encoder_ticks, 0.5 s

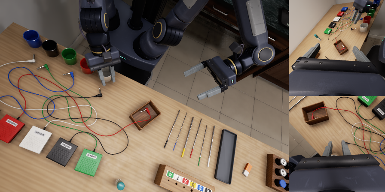R joints -62 33 -25 107 18 28 146, 400 123 115, 26 44 -86, 86 -51 0, 30. L joints 41 -15 -25 111 43 84 37, 282 396 241, 69 -50 -51, -71 -57 -40, 110. Torso joints 409. Camera 637 276 704, -41 0 -91, -51 83 23
1338,2424,1760,3263,2253,2361,3710,30,2514,1872,1764,3308,2535,3001,2472,110,409

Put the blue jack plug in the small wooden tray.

1444,2282,1713,3365,2221,2389,3591,34,2514,1872,1764,3308,2535,3001,2472,110,409
